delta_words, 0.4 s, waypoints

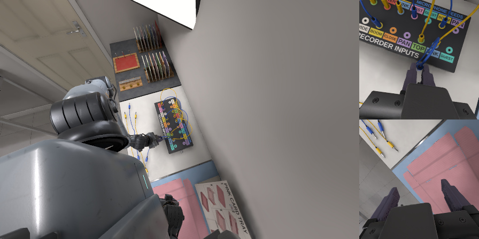R -85 766 -159, -27 96 5, 95 28 -17, 94. L -143 867 199, 42 86 29, 48 7 -88, 15. Head 64 68. Camera 993, 0 93 37, 100 0 0

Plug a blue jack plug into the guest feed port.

R right 0 L right 94 down 5 away 33 tipaway 1 ccw 9 tipright 8 close 14
